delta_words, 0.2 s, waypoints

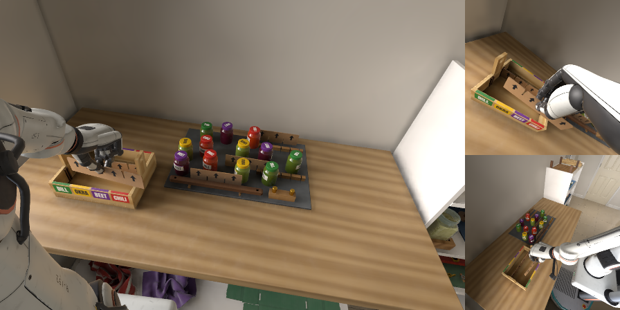R -345 587 568, 2 100 9, 15 -9 99, 0, tips 22 58 176, 32 77 178, 8 74 177, -14 61 80, -31 60 72. Base. Camera 743, 5 67 74, 100 -7 0

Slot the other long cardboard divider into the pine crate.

R left 34 down 10 away 28 tipleft 1 open 1t499537482i497481491m499482490r500500500l501500500 B500500500
